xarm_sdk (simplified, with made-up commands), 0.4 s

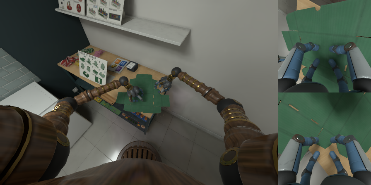R 736 -166 49, 5 32 -95, 98 -18 -1, 60, tips 0 -40 179, 39 0 179, 0 39 179, -39 0 179. L 612 48 30, 0 -46 -89, -72 62 -32, 55, tips 0 34 176, 39 0 179, 0 -40 179, -37 -3 177. Base. Head 5 55. Camera 107 6 859, 57 5 -82, 9 -100 0
right.set_servo_cartesian([736.3, -166.0, 48.6, -179.7, -19.0, 79.5])
right.set_gripper_position(260)
right.move_thumb(0.0, -39.9, 178.8)
right.move_index(39.5, 0.0, 178.7)
right.move_middle(0.0, 39.5, 178.7)
right.move_ring(-39.3, 0.1, 178.7)
left.set_servo_cartesian([611.9, 47.6, 30.1, -160.0, -19.4, -137.6])
left.set_gripper_position(237)
left.move_thumb(0.0, 34.4, 176.4)
left.move_index(39.3, 0.0, 178.9)
left.move_middle(0.0, -39.8, 178.8)
left.move_ring(-37.4, -2.7, 177.2)
base.move(0.0, 0.0, 0.0)
head.move(4.9, 55.0)

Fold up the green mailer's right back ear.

right.set_servo_cartesian([739.6, -152.1, 28.4, -179.7, -19.0, 79.5])
right.set_gripper_position(259)
right.move_thumb(0.0, -40.1, 178.8)
right.move_index(39.3, 0.0, 179.0)
right.move_middle(0.0, 39.3, 179.0)
right.move_ring(-40.3, 0.9, 179.5)
left.set_servo_cartesian([612.9, 47.1, 22.1, -159.5, -19.4, -138.0])
left.set_gripper_position(291)
left.move_thumb(0.0, 46.7, 181.5)
left.move_index(39.9, 0.0, 178.5)
left.move_middle(0.0, -39.9, 178.5)
left.move_ring(-43.0, 3.0, 180.7)
base.move(0.2, 0.1, 0.0)
